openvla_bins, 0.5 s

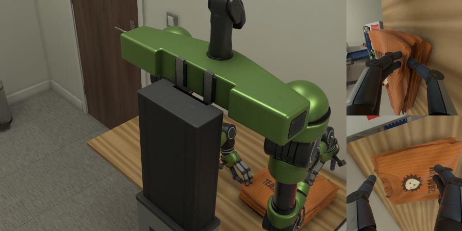R 576 228 1635, 0 81 58, -84 32 -45, 120, tips 0 -69 146, 12 68 147, -12 68 147. L 306 280 1767, 53 83 -18, -37 41 83, 8, tips 0 13 146, 12 -12 148, -12 -13 147. Base. Camera 2109, 0 -82 -58

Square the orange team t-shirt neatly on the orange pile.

128 128 128 128 128 128 242 128 128 128 128 128 128 128 128 128 127 129 130 128 128 128 0 128 117 123 128 136 124 128 136 124 128 128 128
